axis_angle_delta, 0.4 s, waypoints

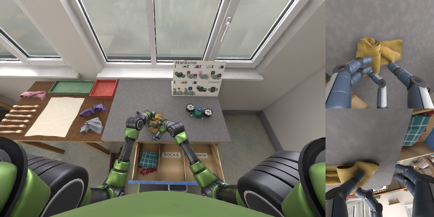R 414 63 793, -7 64 -76, -99 6 14, 69, tips 0 -44 145, 12 43 147, -12 42 147. L 493 82 827, 27 -17 -95, 81 -50 31, 34, tips 0 26 146, 12 -26 147, -12 -25 146. Base. Head 0 57. Camera 102 0 1601, 54 0 -84, 0 -100 0

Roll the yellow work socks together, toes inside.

right position: -0.1 -0.1 0.7; rotation: 0.98 0.21 0.03 0.3; gripper: 7.0; thumb: 0.0 -0.1 0.1; index: 0.0 0.0 0.0; middle: 0.0 0.0 0.0
left position: -0.6 0.2 0.3; rotation: -0.42 -0.89 -0.18 4.1; gripper: 3.8; thumb: 0.0 0.2 0.0; index: 0.0 -0.1 0.0; middle: 0.0 -0.2 0.0
base: 0.0 0.0 0.0
